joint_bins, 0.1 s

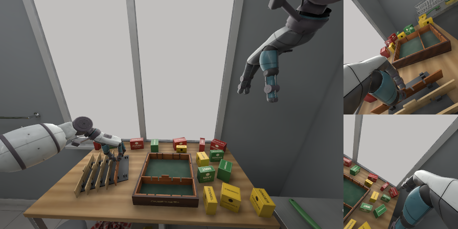R joints 19 133 35 114 -68 63 -132, 610 -252 1386, 0 0 -100, 100 0 0, 119, tips 21 -14 152, 30 130 154, 6 130 155. L joints 98 63 -71 90 113 -64 -52, 750 341 985, 3 -6 -100, -34 94 -7, 2, tips 21 -45 153, 30 -67 155, 6 -68 155. Torso joints 446. Base. Head 2 20. Camera 226 4 1443, 94 4 -34, 4 -100 0

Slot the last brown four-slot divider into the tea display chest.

128 128 128 128 128 128 128 255 128 128 128 128 128 128 128 128 128 135 128 127 128 129 124 131 1 128 124 126 128 131 126 128 129 127 128 128 128 128 128 128
